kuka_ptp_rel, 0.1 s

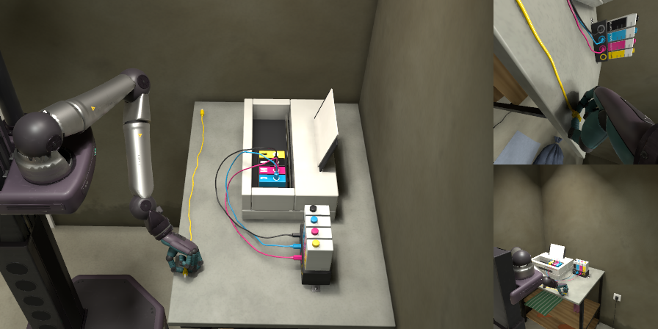R joints -57 103 -36 118 27 -35 28, 393 -106 0, 0 -61 -79, 100 1 0, 2, tips 17 34 106, 18 59 107, 6 44 66, -10 41 58, -21 40 53. Torso joints 843. Base. Camera 563 -1030 1448, 1 69 -73, 100 -1 0

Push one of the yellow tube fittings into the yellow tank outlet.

PTP_REL {A1 0.07, A2 -0.64, A3 -0.18, A4 0.61, A5 -0.46, A6 -0.15, A7 0.01}
GRIP(0.2)
SET_thumb({thumb_x -0.1, thumb_y 1.3, thumb_z -0.9})
SET_index({index_x -0.1, index_y -0.7, index_z -0.9})
SET_ring({ring_x 0.0, ring_y 0.5, ring_z -1.3})
